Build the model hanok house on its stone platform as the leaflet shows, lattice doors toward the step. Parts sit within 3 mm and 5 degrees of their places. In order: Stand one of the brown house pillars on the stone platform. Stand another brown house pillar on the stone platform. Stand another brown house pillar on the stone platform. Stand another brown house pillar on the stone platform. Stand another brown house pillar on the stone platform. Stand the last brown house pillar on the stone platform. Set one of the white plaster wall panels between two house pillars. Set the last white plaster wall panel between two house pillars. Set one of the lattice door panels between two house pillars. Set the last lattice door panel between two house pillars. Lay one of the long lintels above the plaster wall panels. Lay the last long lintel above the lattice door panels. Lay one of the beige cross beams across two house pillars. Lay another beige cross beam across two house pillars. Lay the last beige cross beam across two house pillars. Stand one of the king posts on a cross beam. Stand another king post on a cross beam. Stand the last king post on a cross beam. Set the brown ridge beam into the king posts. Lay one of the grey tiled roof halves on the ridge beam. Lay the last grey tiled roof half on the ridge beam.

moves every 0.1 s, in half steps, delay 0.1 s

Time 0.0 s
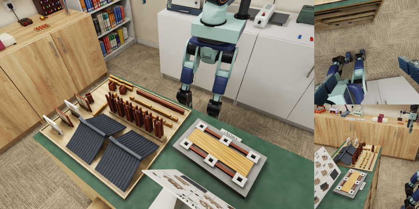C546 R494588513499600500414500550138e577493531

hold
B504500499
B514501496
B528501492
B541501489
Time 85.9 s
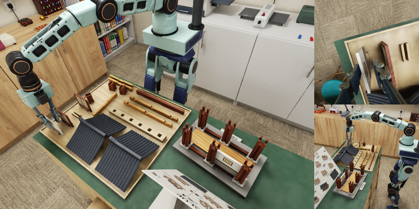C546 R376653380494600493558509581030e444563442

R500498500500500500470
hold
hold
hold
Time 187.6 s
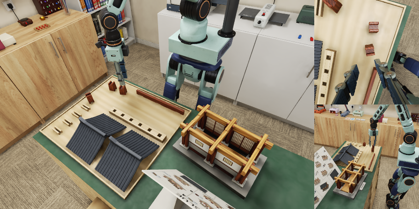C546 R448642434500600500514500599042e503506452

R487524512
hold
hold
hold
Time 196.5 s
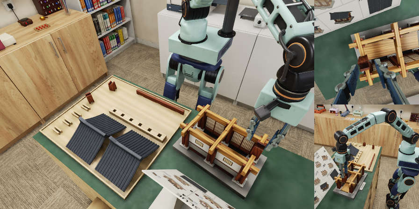C546 R565618326499600499427500569042e550529410

R432488560502520499500
R424494569503522500500
R419500572501522502500
R424502572500520500500
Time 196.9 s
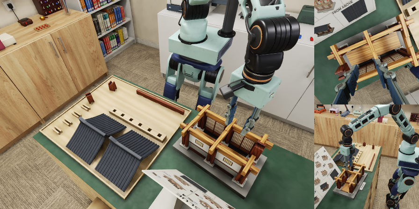C546 R550616339499600499439500579042e545517420

R424504572502520499500
R421506571503520500500
R422506570501518502500
R422508570501518502500
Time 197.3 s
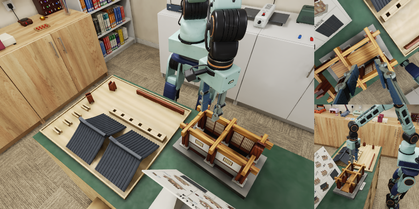C546 R532618355500600499452501587042e539508432

R421510571503518500500
R421510571503518500500
R422510570501518502500
R422512570501516502500
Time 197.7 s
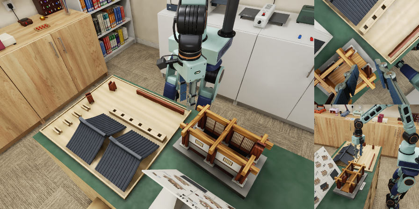C546 R515620370500600499464500593042e534503441

R421514571500516500500
R421514571500518500500
R422514570503518500500
R424516569503518500500
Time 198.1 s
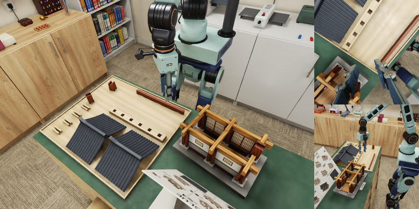C546 R498623386500600499477501597042e530500448

R422518570501518502500
R422516570500516500500
R422516570500516500500
R421518568501518502500
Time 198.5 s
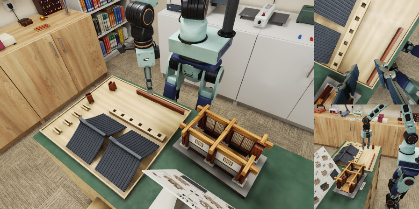C546 R481626401500600499489501599042e525499451

R424520569501518502500
R422520570501518502500
R422522570501518502500
R424522569500518500500
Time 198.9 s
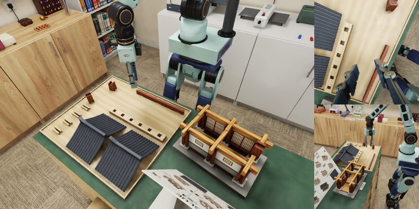C546 R463631416500600500503500600042e518500452

R424524569500518500500
R423526567501520502500
R424528566501520502500
R426530565501520502500
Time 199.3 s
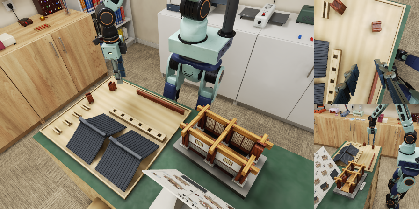C546 R447636431500600500517500599042e507504451

R429532565500522503500
R434536559498522501500
R451536544500516500500
R470534527501510502500
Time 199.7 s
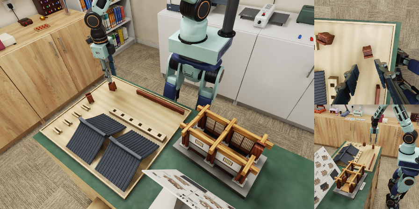C546 R432644444500600499532500595042e494511452

R487520512
hold
R500500500
hold
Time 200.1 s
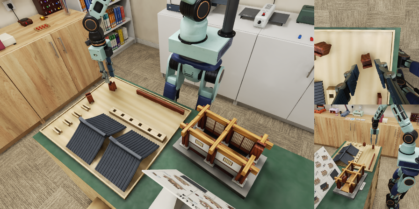C546 R429647447500600500535500594042e489514452

R500502500
R500512500
R500524500
R500532500
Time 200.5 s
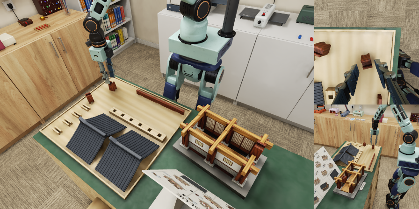C546 R429649447499600500535500594042e489514451

R500536500
R500538500
R500534500
R500526500
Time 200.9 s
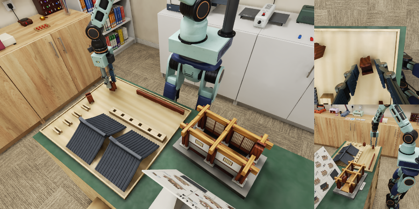C546 R429657447500600500535500594042e485518450

R500518500
R500510500
hold
hold
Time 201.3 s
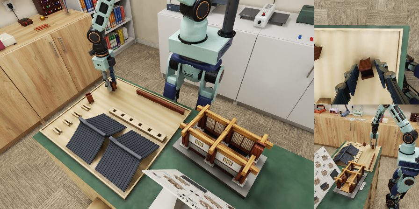C546 R429660447500600500535500594042e482521449

R500500500500500500472
hold
hold
hold
hold
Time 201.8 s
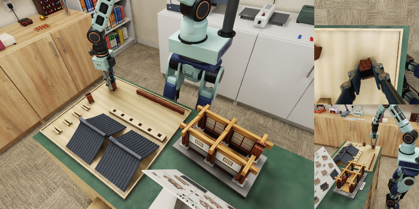C546 R429660447500600500535500594026e482521449

hold
hold
hold
R503478498
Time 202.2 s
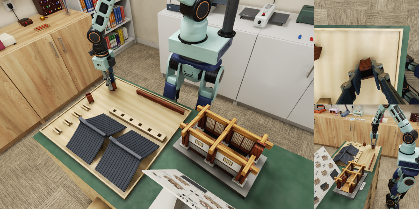C546 R429660447500600500535500594025e482521449

R508458494
R525450479500492500500
R540454463500482500500
R558458450502478499500
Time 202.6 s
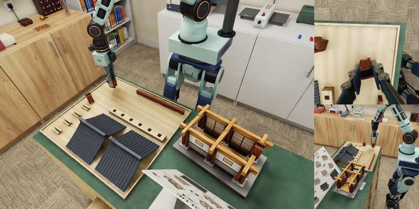C546 R432652444499600500531501595025e488516450

R568458440502476499500
R571462435500476500500
R573466434499478498500
R576468434500480497500
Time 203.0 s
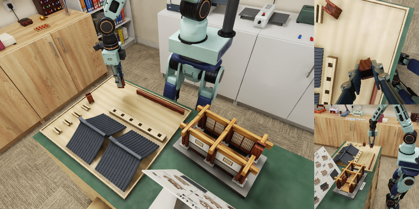C546 R447643431499600500514500599025e501508449

R577468433502480499500
R577470433500478500500
R576472431499478498500
R574474432500480497500
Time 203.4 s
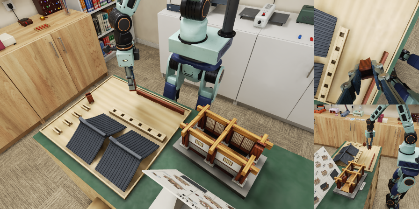C546 R464637416499600500498500600025e514503449

R574476432500480500500
R576476431499480498500
R578476430499480498500
R576478431499480498500
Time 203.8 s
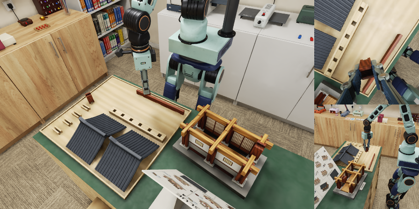C546 R481631401499600500483500599025e522501449

R576478431500480500500
R576478431500482500500
R578480430499480498500
R578482430499480498500
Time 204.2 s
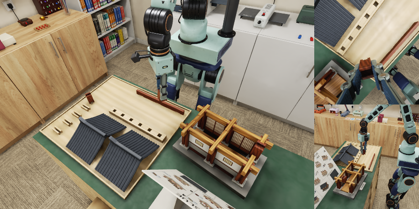C546 R498626386499600500468500595025e528500447

R576484431499480498500
R578484430499480498500
R578486430500478500500
R578488430500478500500
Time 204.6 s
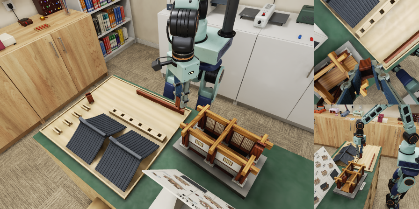C546 R515622371499600500454500589025e533502442

R579488429499478498500
R578490430499478498500
R576494431499476498500
R574500432497476500500
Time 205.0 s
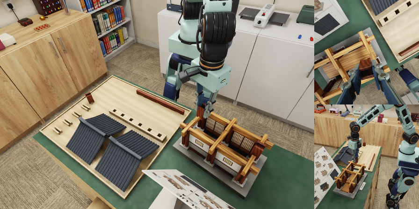C546 R532620356499600500440499580025e537507433

R571506438497476500500
R553516454499480498500
R533522468499486498500
R515516484
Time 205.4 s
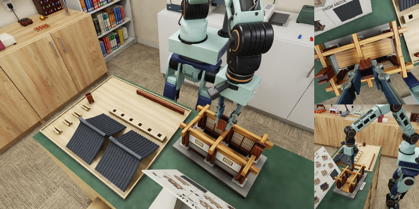C546 R545622344499600500428500569025e541514424

hold
hold
hold
R500502500
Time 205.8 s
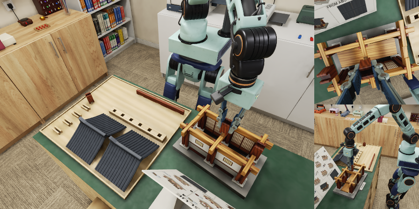C546 R547624343500600499426500568025e542515422

R500504500
R500508500500498500500
R498510501
R498510501
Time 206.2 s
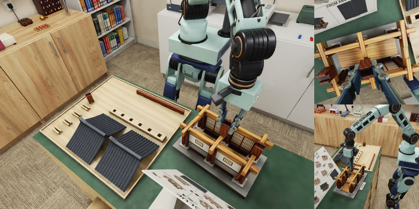C546 R547625342500600499426500567025e542516422

R500508500
R501510502
R501510502
R500510500
